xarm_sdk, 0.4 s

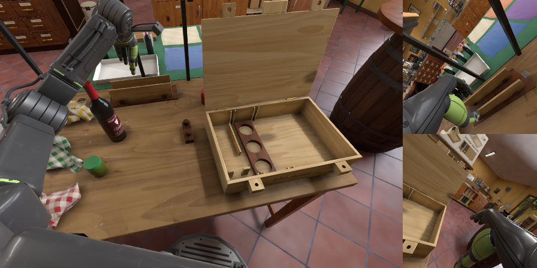R 405 -443 226, 41 4 -91, 90 11 41, 96, tips 15 -12 123, 21 106 124, 4 106 125, -13 107 122, -28 104 102. L 635 361 172, -7 16 -98, -93 -37 1, 40, tips 15 -20 125, 21 -74 126, 4 -75 125, -12 -75 122, -27 -77 109. Base. Head 10 52. Camera 96 12 528, 60 11 -79, 17 -98 0
right.set_servo_cartesian([405.3, -443.3, 226.1, 155.7, 0.4, 96.6])
right.set_gripper_position(850)
right.move_thumb(15.0, -12.1, 123.1)
right.move_index(21.1, 105.7, 124.2)
right.move_middle(4.0, 106.3, 125.3)
right.move_ring(-12.5, 106.7, 121.6)
right.move_little(-28.1, 104.4, 102.2)
left.set_servo_cartesian([634.6, 361.3, 171.8, 179.6, 10.2, -68.2])
left.set_gripper_position(352)
left.move_thumb(15.1, -19.5, 124.6)
left.move_index(21.0, -74.1, 125.6)
left.move_middle(4.1, -74.6, 125.0)
left.move_ring(-12.5, -75.3, 121.7)
left.move_little(-27.2, -77.3, 109.5)
base.move(0.0, 0.0, 0.0)
head.move(10.1, 52.0)

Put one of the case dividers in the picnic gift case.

right.set_servo_cartesian([405.2, -442.9, 226.3, 155.6, 0.5, 96.6])
right.move_thumb(14.9, -12.0, 123.1)
right.move_index(21.1, 105.6, 124.3)
right.move_ring(-12.6, 106.7, 121.6)
left.set_servo_cartesian([635.4, 362.4, 134.5, 179.9, 10.0, -68.2])
left.set_gripper_position(356)
left.move_thumb(15.2, -19.2, 124.6)
left.move_index(20.9, -74.3, 125.9)
left.move_middle(4.1, -73.8, 124.9)
left.move_ring(-12.5, -74.8, 121.7)
left.move_little(-27.1, -77.2, 109.5)
